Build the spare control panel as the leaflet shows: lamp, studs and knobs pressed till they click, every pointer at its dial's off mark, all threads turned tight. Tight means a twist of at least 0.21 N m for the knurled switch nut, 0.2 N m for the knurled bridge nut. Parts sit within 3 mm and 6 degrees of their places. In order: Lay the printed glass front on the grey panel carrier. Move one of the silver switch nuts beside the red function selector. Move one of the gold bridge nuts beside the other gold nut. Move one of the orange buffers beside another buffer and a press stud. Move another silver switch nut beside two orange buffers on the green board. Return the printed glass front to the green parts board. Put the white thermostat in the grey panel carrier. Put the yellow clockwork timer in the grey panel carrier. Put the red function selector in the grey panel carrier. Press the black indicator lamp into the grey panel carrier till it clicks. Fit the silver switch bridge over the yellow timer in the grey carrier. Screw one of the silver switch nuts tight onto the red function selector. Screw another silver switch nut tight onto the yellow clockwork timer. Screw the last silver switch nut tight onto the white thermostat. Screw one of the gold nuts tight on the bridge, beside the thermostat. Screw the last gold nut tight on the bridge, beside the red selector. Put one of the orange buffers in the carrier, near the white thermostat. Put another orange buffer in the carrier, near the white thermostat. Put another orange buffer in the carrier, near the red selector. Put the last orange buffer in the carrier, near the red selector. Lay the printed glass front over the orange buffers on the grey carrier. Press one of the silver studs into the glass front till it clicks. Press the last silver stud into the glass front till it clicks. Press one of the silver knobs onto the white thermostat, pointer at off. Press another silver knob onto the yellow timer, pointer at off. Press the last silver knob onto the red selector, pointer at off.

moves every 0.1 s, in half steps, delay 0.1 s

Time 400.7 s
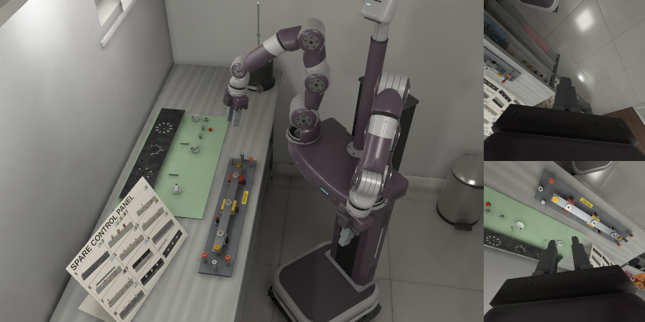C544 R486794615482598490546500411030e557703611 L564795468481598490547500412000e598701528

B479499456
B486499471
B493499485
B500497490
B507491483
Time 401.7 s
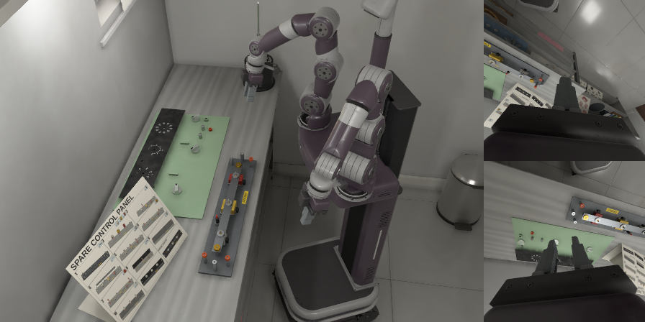C544 R496794653480598496521500402030e560703632 L531795491479598496521500402000e577701541

B528460425
B527461426
B525464430
B522468439
B518474450
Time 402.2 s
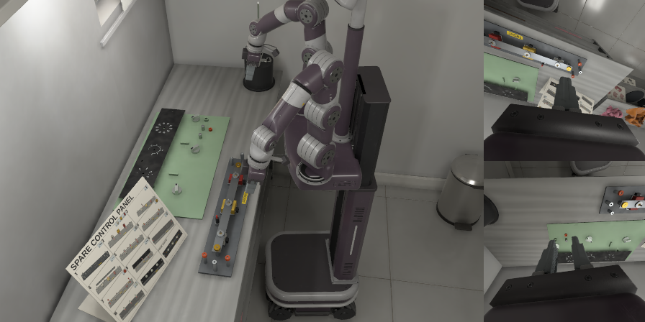C544 R499794692479598501495500400030e557703654 L491795526479598501495500400000e549701561

B513481464
B508489479
hold
hold
hold
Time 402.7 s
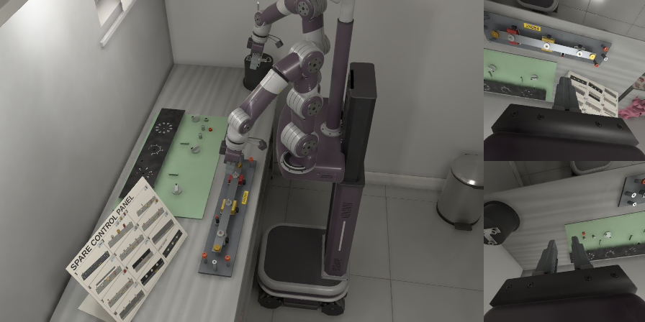C544 R503794705479598503486500401030e557703660 L480795541479598503486500401000e543701568

hold
hold
hold
hold
hold
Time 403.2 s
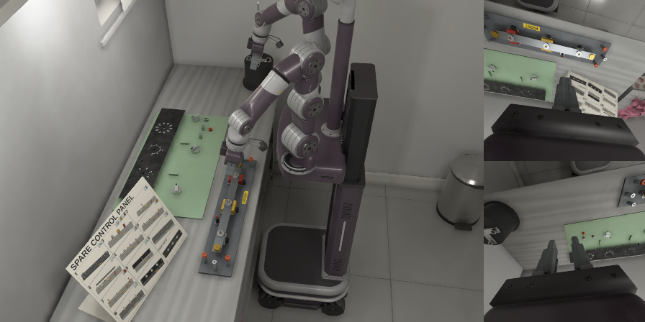C544 R503794705479598503486500401030e557703660 L480795541479598503486500401000e543701568

R479524492500496498503
R456554486499492494500
R434580482499488492500
R423590478499486492500
R417596475499484492500
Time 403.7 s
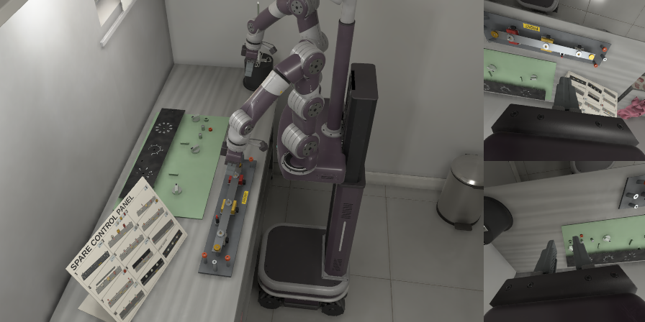C544 R493806702484599502492500400033e542705671 L480795540479598503486500401000e543701568

R419596476499484494500
R421598476499486494500
R419596474499486494500e379560528 Le500500502
R419596474501486494500
R419598476501484494500
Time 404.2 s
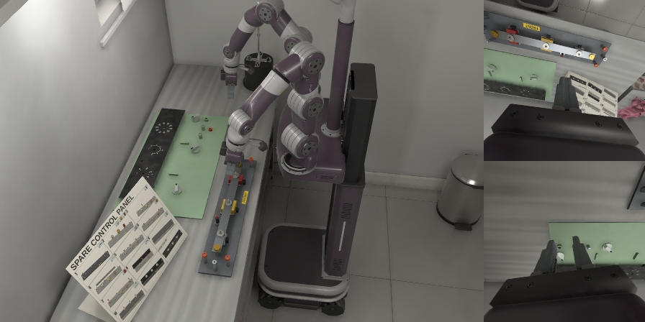C544 R472831695493600499505500400033e511720680 L480795540479598503486500401000e543701568

R419598476501484492500
R423594478501486494500
R440580481501490496500
R462560487500492498500
R483532495
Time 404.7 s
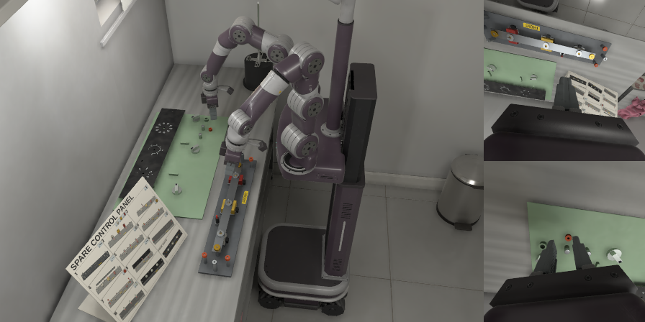C544 R453855690501600500517500401033e491741679 L480795541479598503486500401000e543701568

hold
R500500500
hold
hold
hold
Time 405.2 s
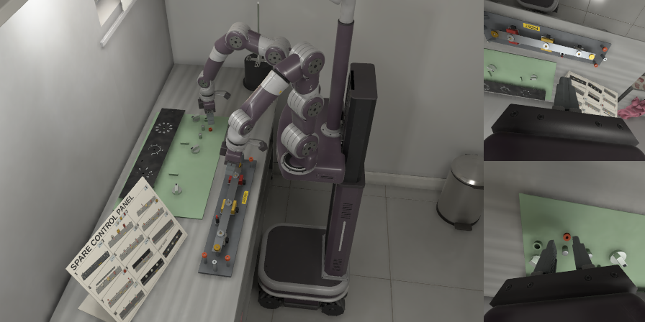C544 R452857689500600500518500402033e490743679 L480795540479598503486500401000e543701568

R497522493
R496544489
R497552491
R499544496
R502530498
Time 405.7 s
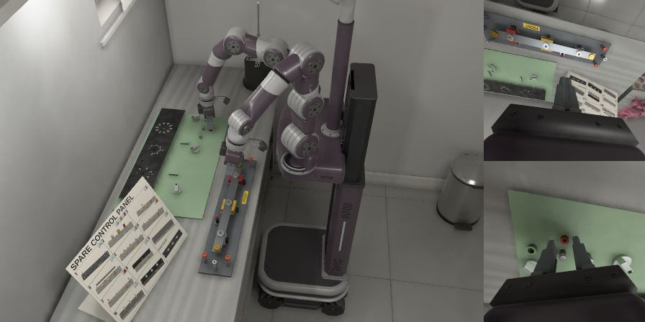C544 R451866688501600500518500402033e486751679 L480795540479598503486500401000e543701568

R502514500502500502500
R504504501
hold
hold
R500498500500500500479
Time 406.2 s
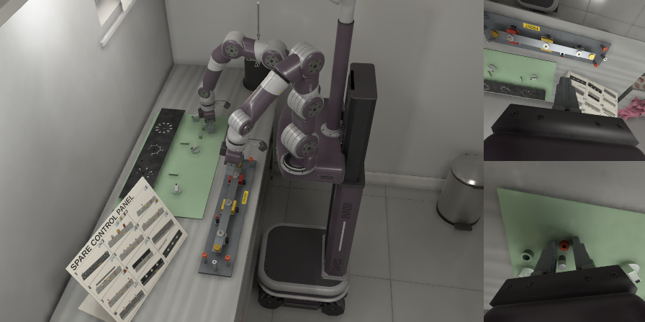C544 R451869688500600501518501402033e486752679 L480795540479598503486500401000e543701568

hold
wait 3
R502498500500500500496
hold
hold
hold
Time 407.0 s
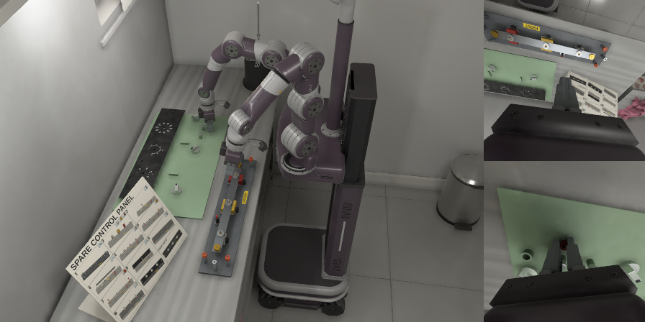C544 R451869688500600501518500402015e486752679 L480795540479598503486500401000e543701568

hold
hold
R504498501
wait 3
R500486498
R503474494500496502500
R515464470500482500500
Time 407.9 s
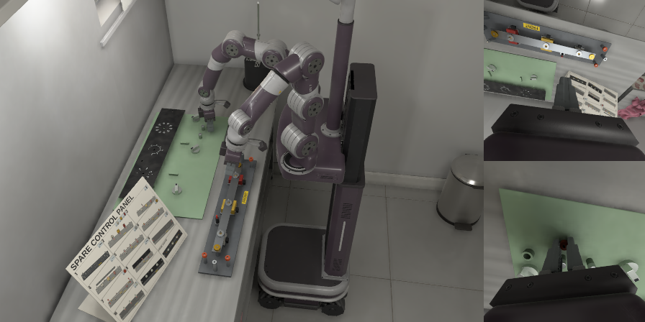C544 R451867687499600501519501402015e487750679 L480795541479598503486500401000e543701568

R529462440500464500500
R540466412500448500500
R547474395498438498500
R550478387498434498500
R550478387498434498500
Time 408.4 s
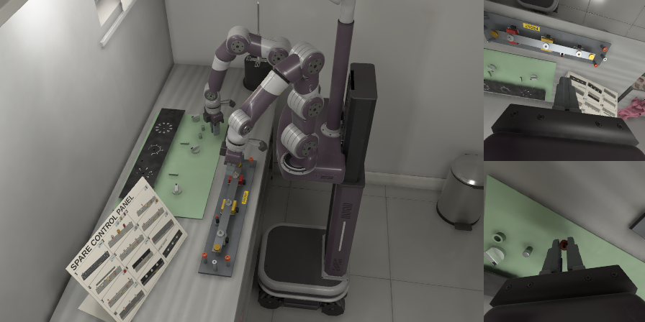C544 R461859665499600501560501420015e491739664 L480795540479598503486500401000e543701568

R552476387498434498500
R552478387498434498500
R552478389498434500500
R549480393498436498500
R542486414498448498500
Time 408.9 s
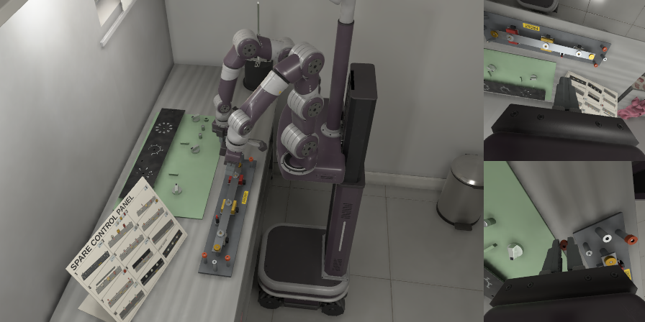C544 R473854637499600501594501467015e499732644 L480795540479598503486500401000e543701568

R529494438498462498500
R518498469498480500500
hold
hold
hold
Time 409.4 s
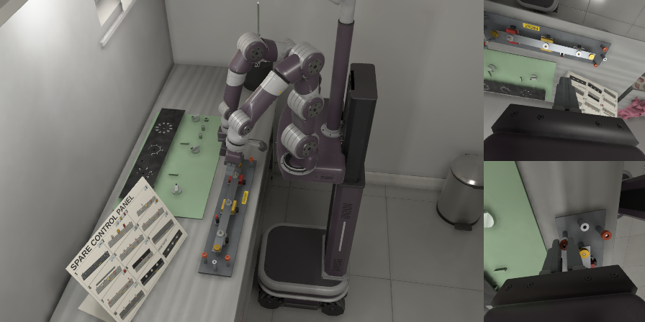C544 R477853628499600501599501484015e502731639 L480795540479598503486500401000e543701568

hold
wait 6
R500500500
R501502496
R503504494
R502504498
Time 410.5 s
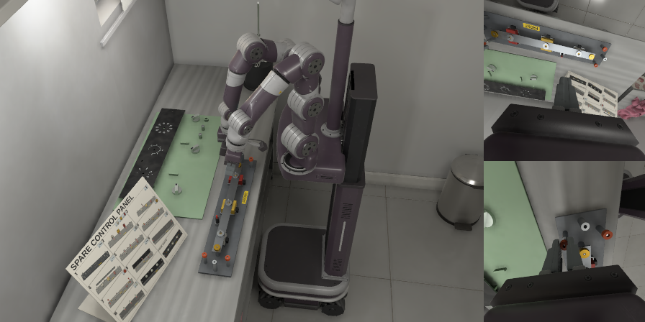C544 R477854627499600501599501483015e502732638 L480795540479598503486500401000e543701568

R502506500
R502508500498500500500
R502508502
R500506502
R500506502
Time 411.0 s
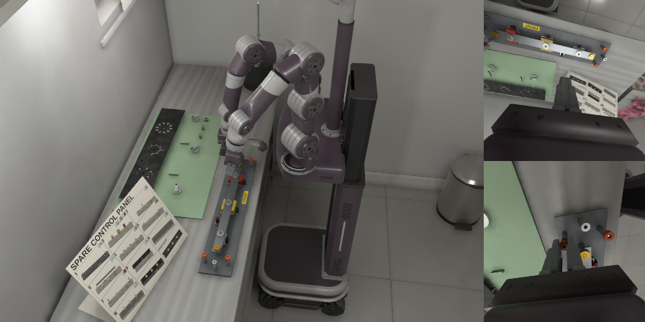C544 R477856627500600500599500484015e501734638 L480795540479598503486500401000e543701568

R502504498
R504502499
R504500501
R503500505
R501500504
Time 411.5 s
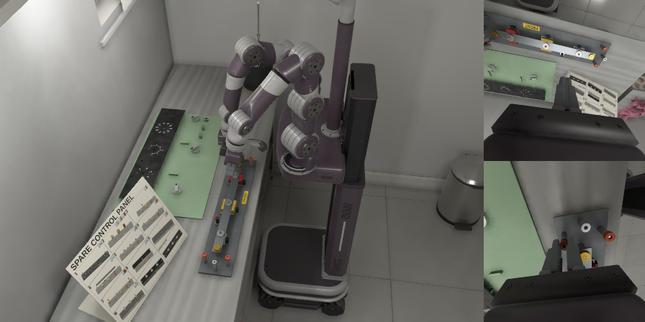C544 R478857627500600500599500484015e500734638 L480795540479598503486500401000e543701568

R499502504
R498502500
hold
R500502498
R502504498
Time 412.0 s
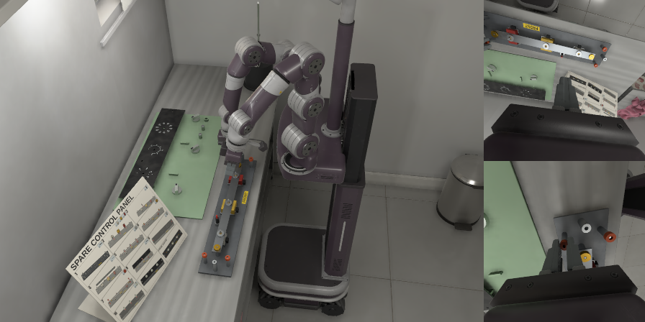C544 R477857627500600500599500484015e500735637 L480795540479598503486500401000e543701568

R502508500
R500508502
hold
hold
hold
hold
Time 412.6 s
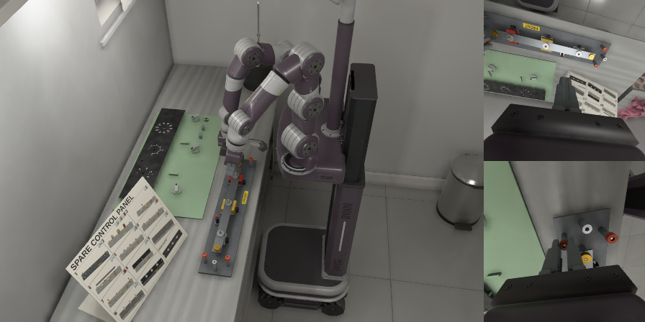C544 R477858627500600500599500484016e499736637 L480795540479598503486500401000e543701568

R501500504
hold
R499500504500500500504
hold
hold
hold
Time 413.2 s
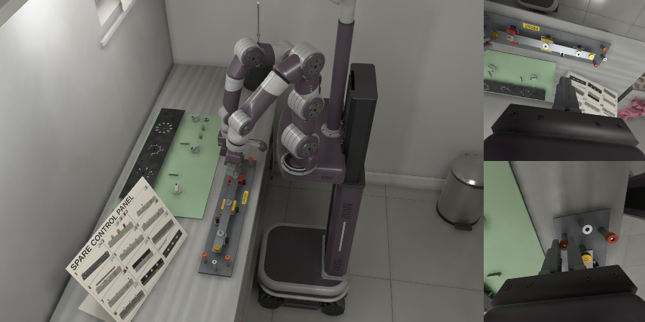C544 R477858627500600500599500484017e499736637 L480795540479598503486500401000e543701568

hold
R502500502500500500500
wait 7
R502498502500500500513 L477522514499500504500
L450546530501500508500
R500490502 L426564540502502511500
R495480507500502500500 L411572543504502513500
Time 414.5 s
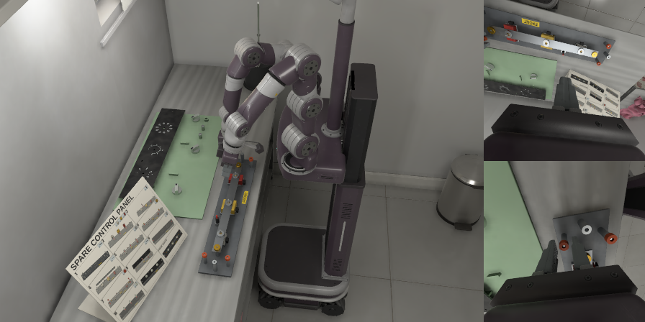C544 R478858627500600500599500484030e500735638 L473802544476597503486500401000e534702564

R478474531496514501500 L403574544503502515500
R459476558491526503470 L399570545502500514500
R441486583487538504500 L395564544502500514500
R430496599485544505500 L391560544502502514500
R427500605486548508500 L389558539502502514500
